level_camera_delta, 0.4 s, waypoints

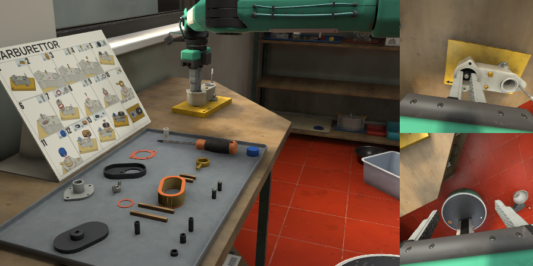R 337 145 1360, 0 100 0, 60 0 80, 110. L -11 322 1298, -1 100 0, 48 0 88, 14. Base. Camera 404, 0 34 94, 100 -1 0

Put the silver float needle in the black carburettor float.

R500500500 L497475488500498500500
